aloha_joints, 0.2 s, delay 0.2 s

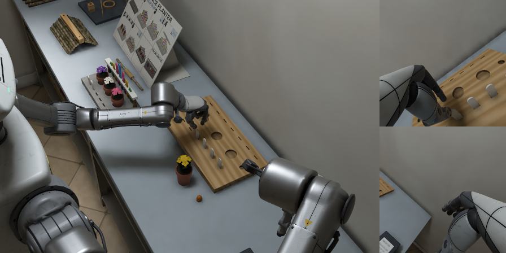R joints -1 101 23 105 -86 73 -160, 496 -460 514, 0 0 -100, 100 0 0, 104, tips 9 -10 133, 25 112 135, 7 113 135, -11 113 131. L joints 30 20 -34 86 9 -61 36, 733 154 105, 13 -1 -99, -98 14 -13, 5, tips 16 -35 134, 17 -66 135, 7 -47 80, -11 -43 71. Torso joints 893. Base. Camera -15 -723 1327, 43 53 -73, 79 -61 2
[0.532, 0.358, -0.589, 1.505, 0.163, -1.072, 0.621, 0.05, 0.016, -0.035, 0.134, 0.017, -0.066, 0.135, 0.007, -0.047, 0.080, -0.011, -0.043, 0.071, -0.014, 1.758, 0.402, 1.840, -1.493, 1.275, -2.791, 1.00, 0.009, -0.010, 0.133, 0.025, 0.112, 0.135, 0.007, 0.113, 0.135, -0.011, 0.113, 0.131, 0.893, 0.000, 0.000, 0.000]

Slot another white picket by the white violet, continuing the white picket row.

[0.525, 0.355, -0.590, 1.499, 0.155, -1.056, 0.623, 0.05, 0.016, -0.035, 0.134, 0.016, -0.066, 0.135, 0.007, -0.046, 0.079, -0.011, -0.043, 0.071, -0.014, 1.758, 0.401, 1.838, -1.492, 1.274, -2.793, 1.00, 0.009, -0.010, 0.133, 0.025, 0.112, 0.135, 0.007, 0.113, 0.135, -0.011, 0.113, 0.131, 0.893, 0.000, 0.000, 0.000]
